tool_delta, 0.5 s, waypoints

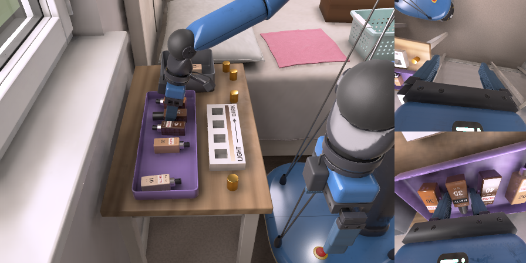R -90 605 735, -21 98 0, -1 0 -100, 45. L 184 437 286, 0 100 0, 1 0 -100, 94. Base. Camera 626, -2 67 74, 100 2 0

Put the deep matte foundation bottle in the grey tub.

R500500500500500500479 L500500500 B500500500
